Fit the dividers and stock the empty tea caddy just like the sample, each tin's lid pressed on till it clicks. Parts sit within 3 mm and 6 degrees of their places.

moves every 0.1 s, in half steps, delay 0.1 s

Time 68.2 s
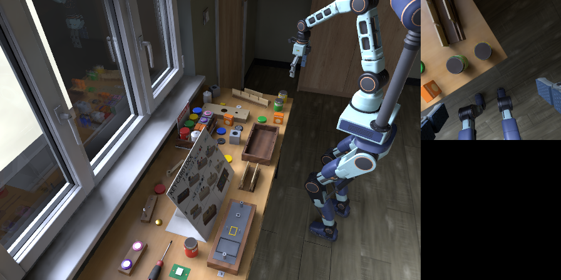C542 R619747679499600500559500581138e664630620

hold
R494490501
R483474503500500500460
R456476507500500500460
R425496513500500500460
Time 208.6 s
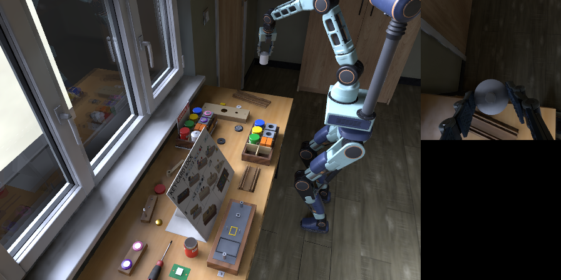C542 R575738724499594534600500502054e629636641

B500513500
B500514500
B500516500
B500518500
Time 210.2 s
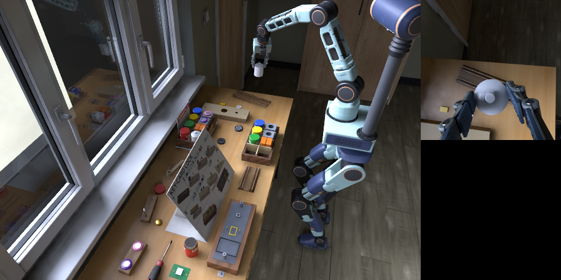C542 R562738685499594535600500502054e616636604

B500536500
B500536500
B500537500
B501537500
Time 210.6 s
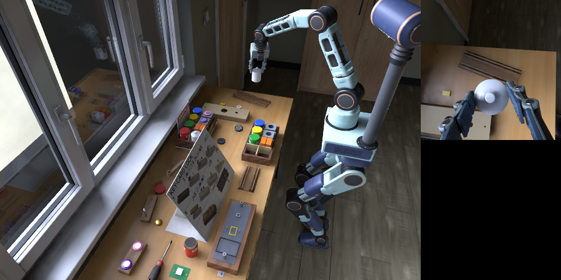C542 R557738670499594535600500502054e611636589

B501538500
B500538500
B500539500
B500540500
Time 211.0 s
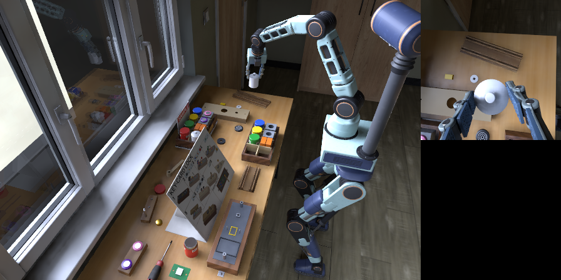C542 R552738655499594534600500502054e606636573

B500541500
B500540500
B501540500
B501540500
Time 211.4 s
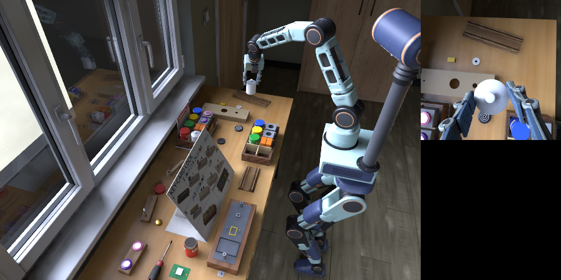C542 R546738637499594535600500502054e600636556

B500540500
B500540500
B500540500
B500540500
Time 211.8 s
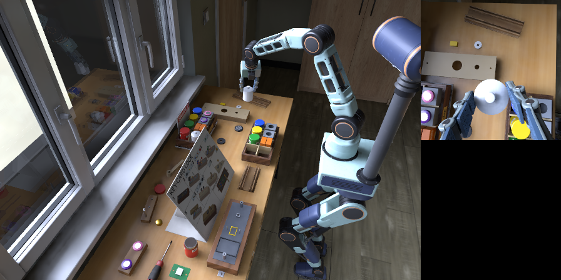C542 R541738621499594535600500502054e595636539

B500540500
B501539500
B501539500
B500539500
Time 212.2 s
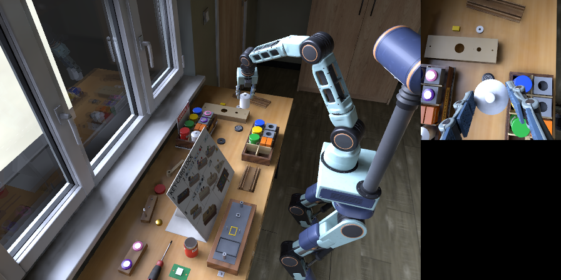C542 R535738604499594535600500502054e589636523

B500537500
B500537500
B500536500
B500535500
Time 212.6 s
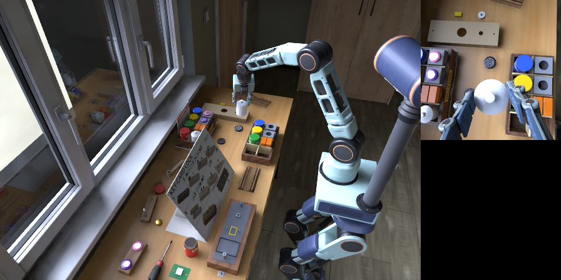C542 R530738588499594535600500502054e584636507

B501534500
B501533500
B500532500
B500531500
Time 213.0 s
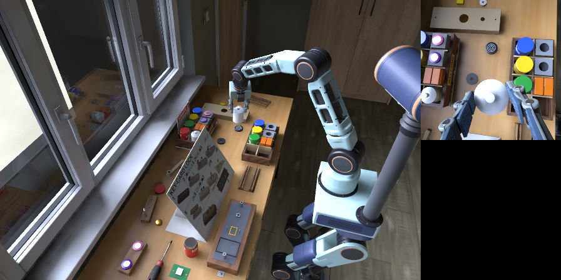C542 R525738574499594535600500502054e579636492

B500530500
B500529500
B500527500
B500526500
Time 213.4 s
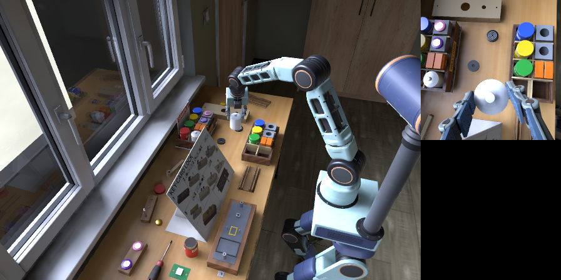C542 R521738561499594535600500502054e574636479

B500524500
B500523500
B500522500
B501520500
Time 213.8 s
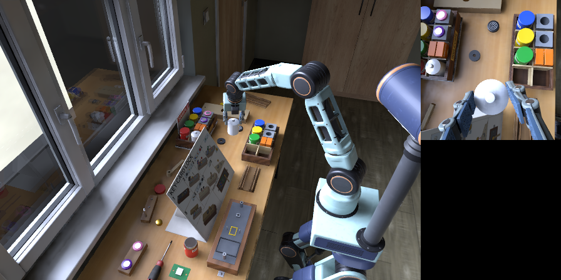C542 R517738551499594535600500502054e571636469

B501518500
B500517500
B500515500
B500513500
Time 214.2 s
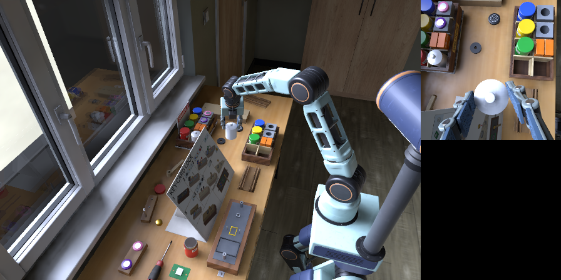C542 R515738544499594535600500502054e568636461

B500511500
B500510500
B500509500
B500507500
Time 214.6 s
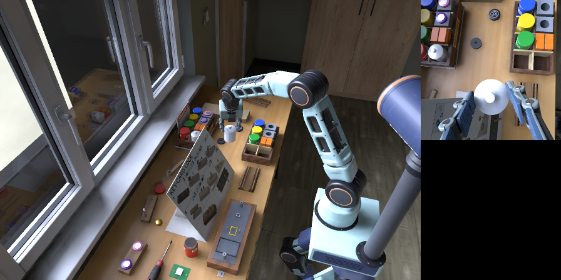C542 R513738539499594535600500502054e567636456

B500504500
B500502500
hold
hold
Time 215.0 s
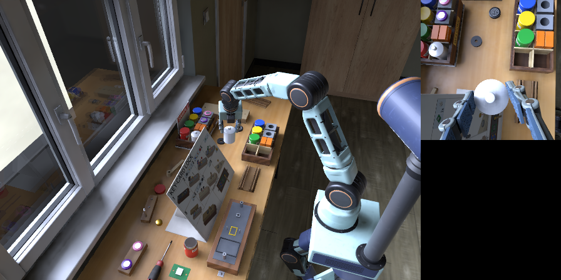C542 R513738538499594535600500502054e566636454

hold
R519502507500504500500
R542506517500510500500
R567516527500518500500
R584528533500526500500
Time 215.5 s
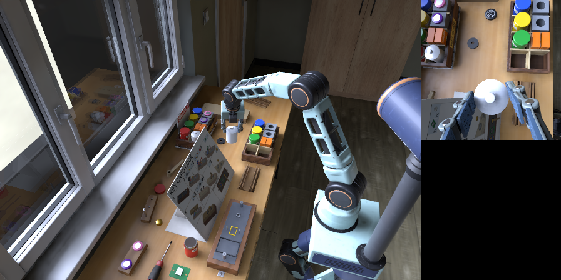C542 R517739539500594535600500499054e567635455

R588538534500532500500
R590542534500536498500
R584546533500538498500
R582552533500538500500
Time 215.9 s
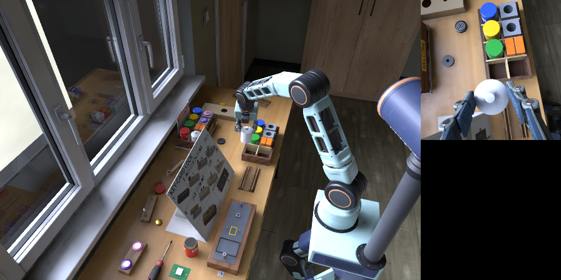C542 R536747547508594533597500476054e567636458

R580560531500534500500
R573562528500530498500
R550558518502524500500
R529550511502516500500
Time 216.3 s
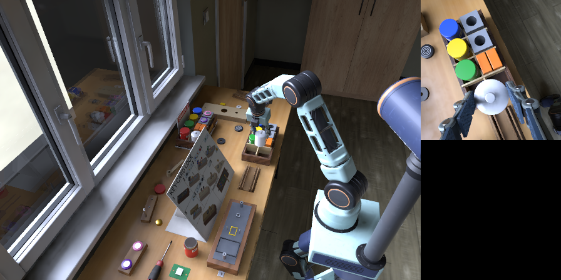C542 R553759554517594529587500451054e564642467

R512528502
R502508500
hold
R500498500
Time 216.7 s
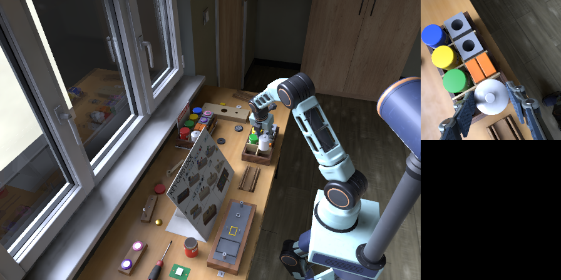C542 R557767555519594529583500445054e562646470

R500500500
R502512502498500502500
R504528503496500501500
R504542503
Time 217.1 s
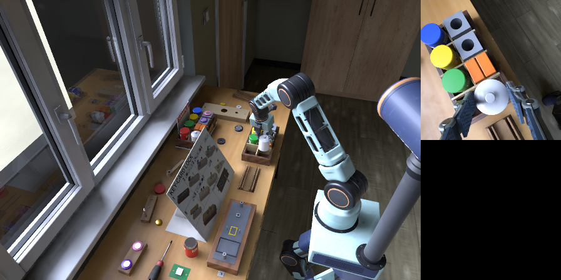C542 R557769556518594528583500445054e562646471

R502548500
R500548500
R500544500
R500536498
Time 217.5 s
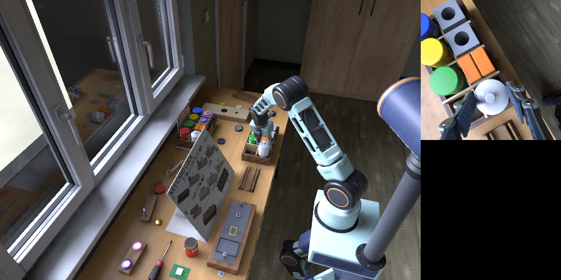C542 R557779556518594527583500445054e559651475

R500528498500500502500
R500520498
R500512500
hold
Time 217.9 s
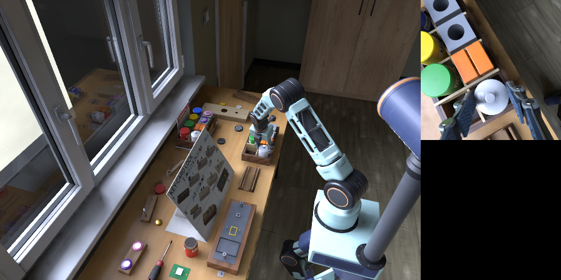C542 R557785556518595527583500445054e558655478

hold
R500500500500500500510
R500500500500500500508
hold
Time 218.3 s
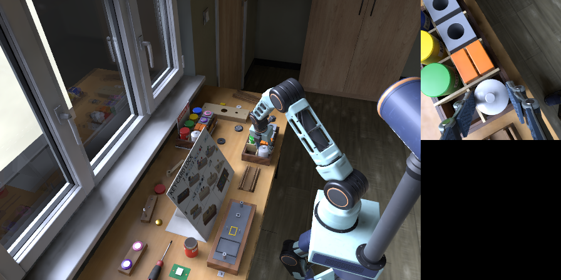C542 R557785556518595527583500445056e557655478

hold
R500496500
R500480498
R502460490500496500497
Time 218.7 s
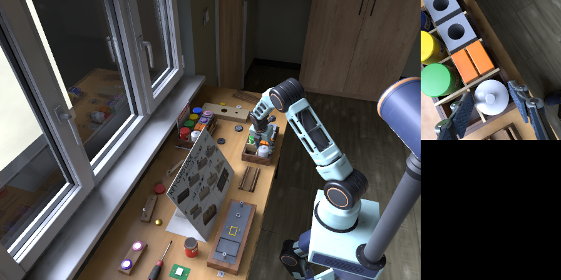C542 R557784556518595527583500445062e557655478

R500444464500490500500
R498440435500484500500
R493450414500480500500
R491460403500476498500
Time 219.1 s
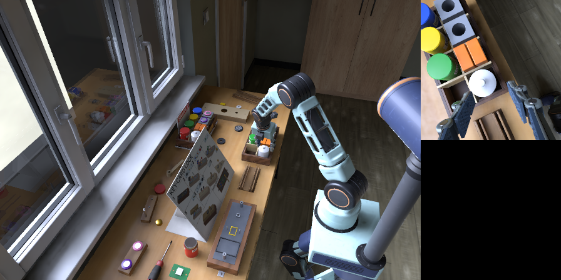C542 R557773546515595529588501453059e562645469

R488468399498474498500e534448426
R484474396498474500500e539454429
R480478396498472500500e537460431
R476482397498472498500e539466435
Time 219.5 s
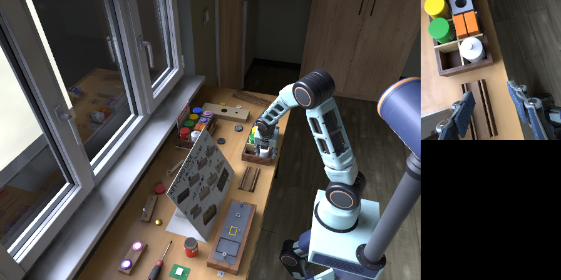C542 R554766523509594532596501472059e569633452

R471484398500470498500
R467486398500468500500
R465488399498468500500
R461492401498466500500
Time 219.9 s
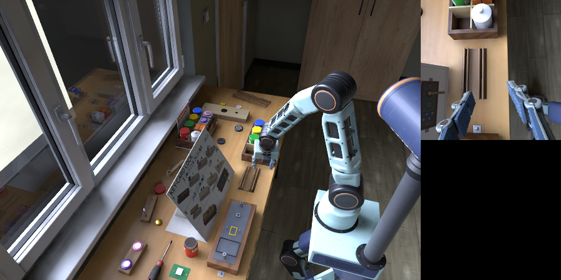C542 R548763500501594534600500495059e578627438

R455494402498466500500
R449494401498464500500
R446496404498464500500
R444498406498462500500
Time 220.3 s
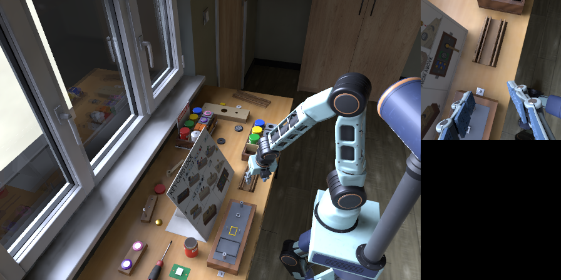C542 R538761478493594533598500522059e586624430

R437500409498462500500
R434500415498464500500
R430502418498464502500
R428504420498462502500
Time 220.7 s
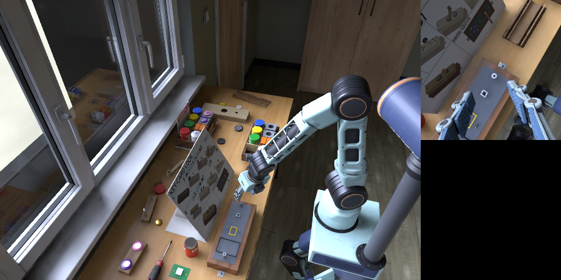C542 R524761459484594530587499549059e586624427

R425504423498462500500
R420506427498462500500
R417508432498462502500
R413508434498462502500
